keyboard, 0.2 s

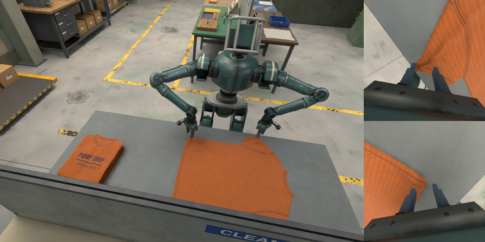R 89 1056 953, 1 100 0, -53 0 85, 42. L 599 1055 961, 0 100 1, -80 0 -59, 42. Base. Camera 1906, 2 70 72, 100 -3 0

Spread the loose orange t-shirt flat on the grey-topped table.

R> a1 w1 e7 L> s1 q8
